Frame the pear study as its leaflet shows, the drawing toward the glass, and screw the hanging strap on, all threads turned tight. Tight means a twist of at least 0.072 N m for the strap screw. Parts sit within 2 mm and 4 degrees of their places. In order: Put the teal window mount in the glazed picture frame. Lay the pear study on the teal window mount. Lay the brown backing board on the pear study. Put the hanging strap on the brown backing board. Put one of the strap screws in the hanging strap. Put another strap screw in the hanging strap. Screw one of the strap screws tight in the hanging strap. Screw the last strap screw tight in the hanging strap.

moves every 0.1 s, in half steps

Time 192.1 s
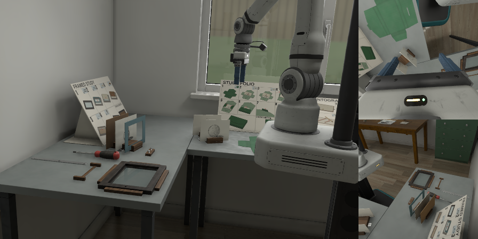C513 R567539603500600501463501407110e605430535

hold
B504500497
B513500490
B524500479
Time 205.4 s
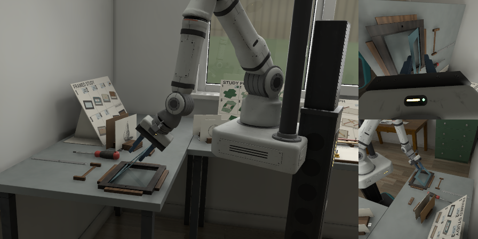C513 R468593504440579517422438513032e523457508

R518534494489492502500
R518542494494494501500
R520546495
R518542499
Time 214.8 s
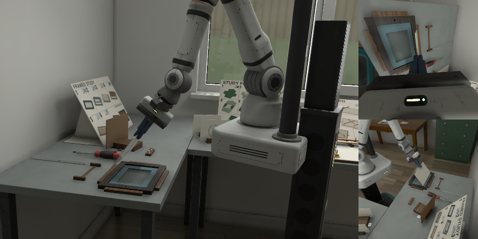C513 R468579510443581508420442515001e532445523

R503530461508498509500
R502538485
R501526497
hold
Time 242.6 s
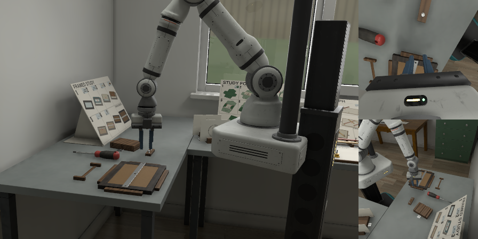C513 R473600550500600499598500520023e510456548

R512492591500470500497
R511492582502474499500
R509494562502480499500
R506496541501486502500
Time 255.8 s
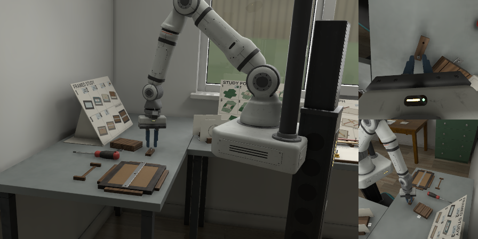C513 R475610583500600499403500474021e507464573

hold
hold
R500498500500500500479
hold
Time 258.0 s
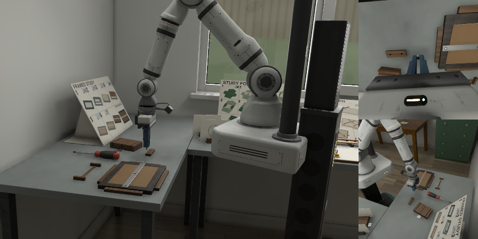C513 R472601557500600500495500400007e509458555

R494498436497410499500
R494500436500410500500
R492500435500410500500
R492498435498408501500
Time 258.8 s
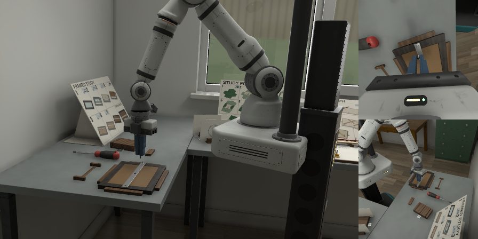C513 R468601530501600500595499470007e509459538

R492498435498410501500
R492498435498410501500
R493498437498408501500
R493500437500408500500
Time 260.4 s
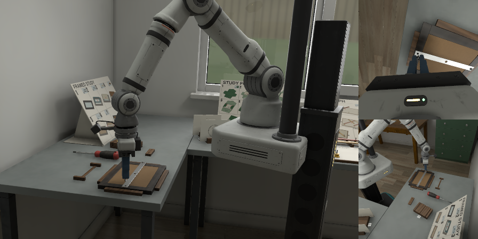C513 R463604487500600501477499597007e509468511

hold
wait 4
R502502499
R502508499
R502510499
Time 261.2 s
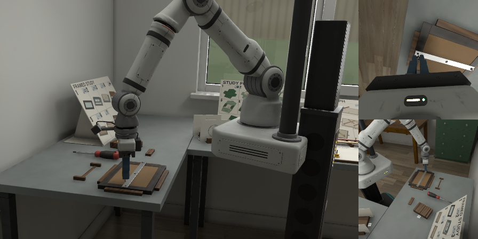C513 R463605487500600501478499597007e509469511

R501510497
R499510498
R500510500
R500510500
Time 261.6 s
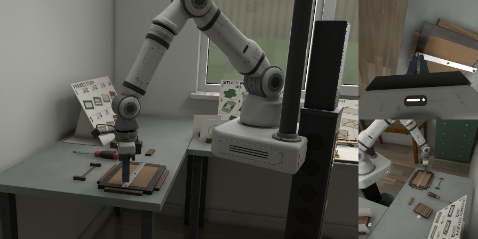C513 R463607487500600501478499597007e508470510

hold
R500504500
R501504502
R501504502
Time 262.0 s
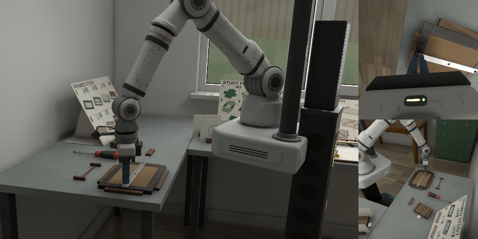C513 R463608487500600501478499597007e507471510

R501504502
R500504500
R500504500
R500504500
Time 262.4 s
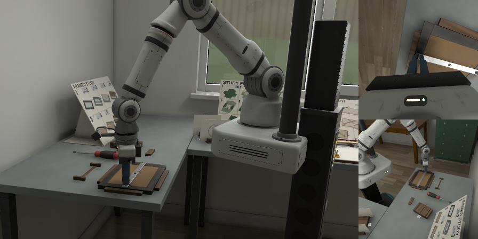C513 R463609487500600501478499597007e507472509

R500504500
R500504500
R500504500
R500500500
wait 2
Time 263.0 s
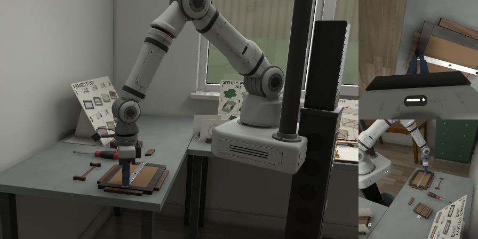C513 R463610487500600501478499597008e506472509

hold
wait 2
R500500500500548500500
R500500500501598502500
R500500500501622502500
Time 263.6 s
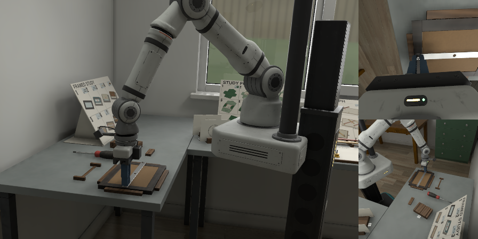C513 R463610487500600501522499598008e506472509

R500500500501622502500
R500500500501622502500
R500500500501622502500
R500500500501622502500
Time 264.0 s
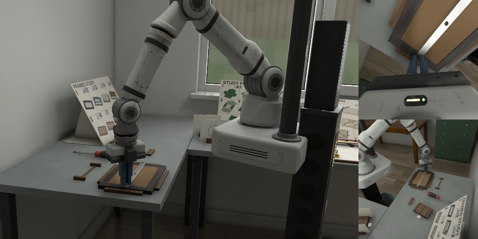C513 R463610487499600501589500545008e507472509

R500500500500622500500
R500500500500624500500
R500500500501624502500
R500500500501622502500
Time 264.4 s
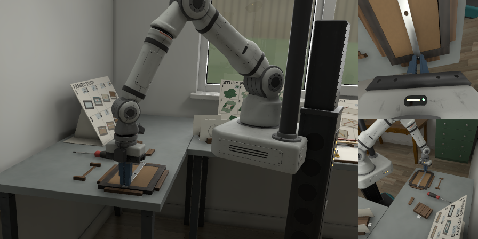C513 R463610487499600501591501460008e506472509

R500500500501622502500
R500500500500624500500
R500500500500624500500
R501500502501622502500
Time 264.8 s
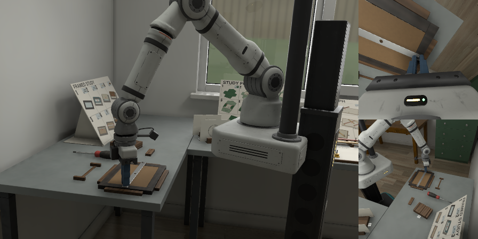C513 R463610487500600501526501404008e506472509

R501500502501622502500
R501500502501622502500
R501500502501624502500
R501500502501624502500
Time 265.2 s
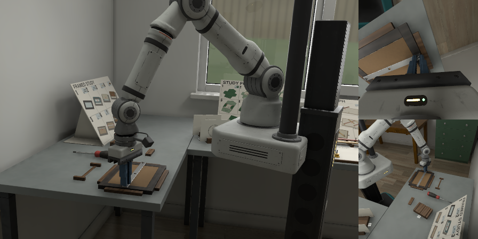C513 R463610487500600501442501418008e506472509

R500500500500622500500
R500500500500622500500
R500500500501624502500
R500500500501624502500
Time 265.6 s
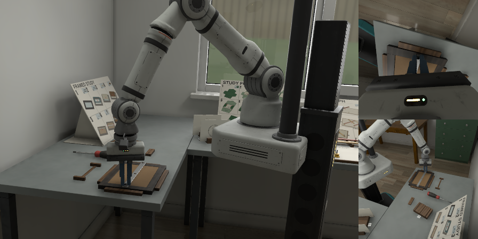C513 R463610487500600501400500493008e506472509

R500500500501622502500
R500500500501622502500
R500500500501616502510
R500500500501574502507
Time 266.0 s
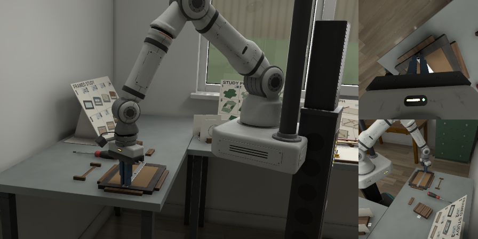C513 R463610487500600500428500569008e506472509

R500500500501530502500
hold
R500498500500492500500
R500498500499450498500
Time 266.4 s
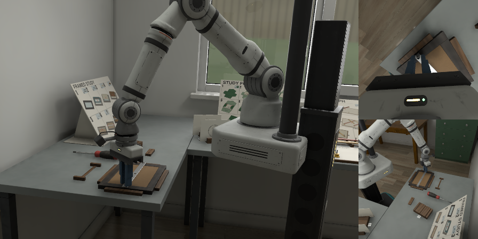C513 R463610487500600501428499569015e506472509

R500500500499406498500
R500500500500382500500
R500500500500376500500
R500500500499376498500
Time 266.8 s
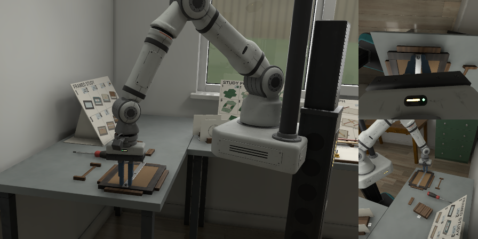C513 R463610487500600501400500493015e506472509

R500500500499378498500
R500500500499378498500
R500500500499376498500
R500500500499376498500
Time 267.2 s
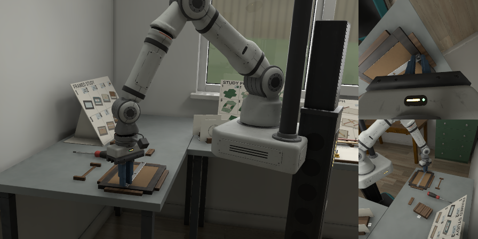C513 R463610487500600501443501418015e506472509

R500500500499378498500
R500500500500378500500
R500500500500376500500
R500500500499376498500
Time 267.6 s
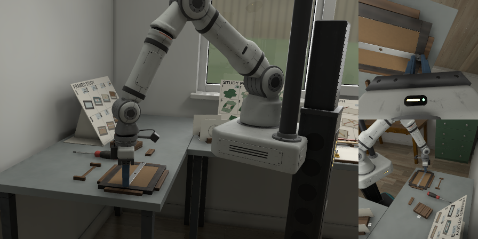C513 R463610487500600501527501404015e506472509

R500500500499378498500
R500500500500378500500
R500500500500376500500
R500500500499376498500
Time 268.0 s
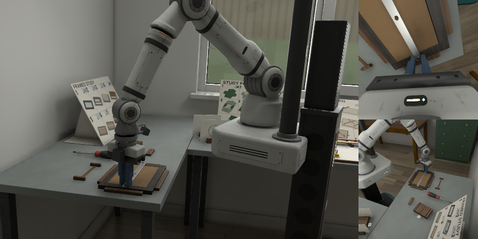C513 R463610487499600501587501450015e506472509

R500500500499378498500
R500500500500378500500
R500500500500376500500
R500500500499376498500
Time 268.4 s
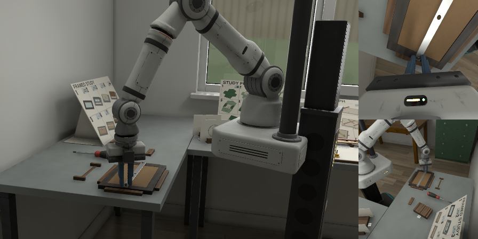C513 R463610487500600501589500546015e506472509

R500500500499378498500
R500500500500378500500
R500500500500378500500
R500500500499376498500
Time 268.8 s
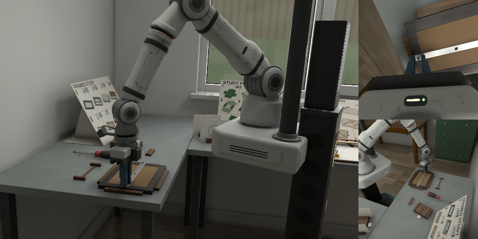C513 R463610487500600501521499598015e506472509

R500500500499384498485
R500500500500426500500
R500498500500472500500
hold
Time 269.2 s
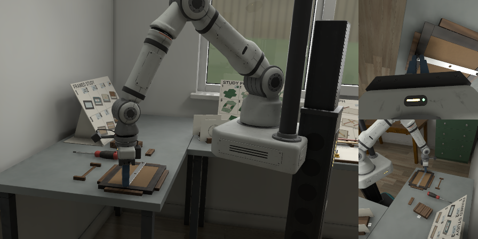C513 R463610487500600501477499597008e506472509

hold
hold
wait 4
R502498499500548500500
R502498499500598500500
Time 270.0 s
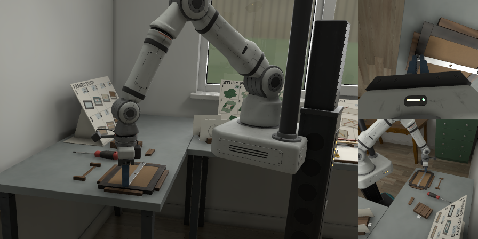C513 R463610487500600501489499599008e506472509

R500498500501622502500
R500498500501622502500
R500498500501622502500
R500498500501622502500
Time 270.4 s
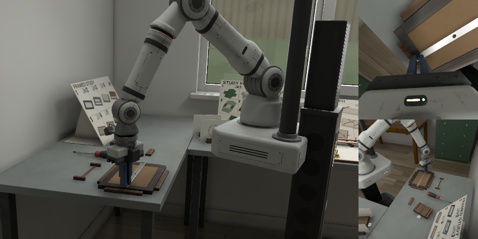C513 R463610487500600501569500572008e506472509

R500498500501624502500
R500498500501624502500
R500498500501622502500
R500498500500622500500
